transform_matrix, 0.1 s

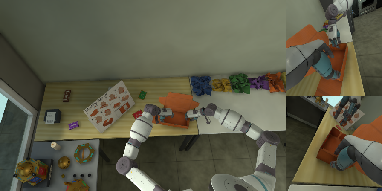R 718 -116 861, 1 7 -100, 41 91 7, 7, tips 21 38 153, 24 77 155, 8 54 93. L 730 92 952, -11 -9 -99, -22 97 -7, 41, tips 22 -16 153, 22 -102 155, 9 -54 93. Base. Camera 130 401 2578, 47 -8 -88, -20 -98 -1
right matrix: -0.914 0.406 0.015 0.718 0.406 0.911 0.072 -0.116 0.015 0.071 -0.997 0.861; gripper: 0.007; thumb: 0.021 0.038 0.153; index: 0.024 0.077 0.155; middle: 0.008 0.054 0.093
left matrix: -0.969 -0.223 -0.111 0.730 -0.213 0.973 -0.094 0.092 0.129 -0.067 -0.989 0.952; gripper: 0.041; thumb: 0.022 -0.016 0.153; index: 0.022 -0.102 0.155; middle: 0.009 -0.054 0.093
base: 0.000 0.000 0.000

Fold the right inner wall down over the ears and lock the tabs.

right matrix: -0.914 0.405 0.015 0.717 0.405 0.911 0.072 -0.116 0.015 0.072 -0.997 0.860
left matrix: -0.994 -0.074 -0.078 0.740 -0.070 0.996 -0.050 0.080 0.082 -0.044 -0.996 0.951; gripper: 0.036; thumb: 0.021 -0.019 0.153; index: 0.022 -0.097 0.155; middle: 0.008 -0.055 0.094
